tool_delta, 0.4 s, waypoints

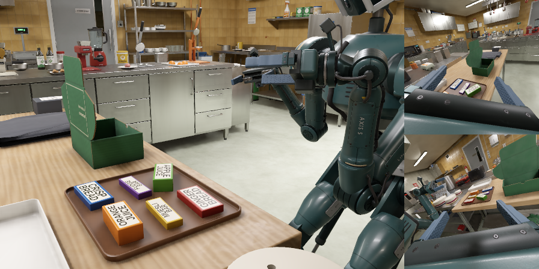R 164 156 1205, -50 7 -86, -84 20 50, 110. L 122 79 732, -90 7 43, 42 38 82, 110. Base. Camera 372, 0 28 96, 100 1 0

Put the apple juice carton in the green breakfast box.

R500500500 L500500500 B536433517
